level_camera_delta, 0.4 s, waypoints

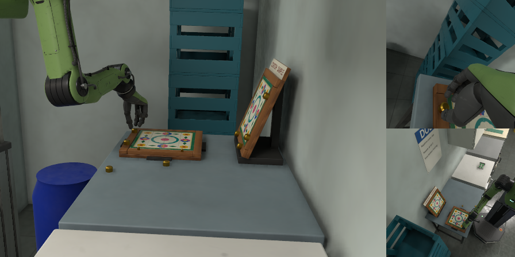R -203 387 1389, 0 100 0, 50 0 86, 23, tips 15 28 124, 24 66 125, 6 66 125, -10 41 65. Base. Camera 1283, 1 27 96, 100 -3 0

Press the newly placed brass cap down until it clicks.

R500506500500500500503t500499500i500501500m500502500r500500500 B500500500
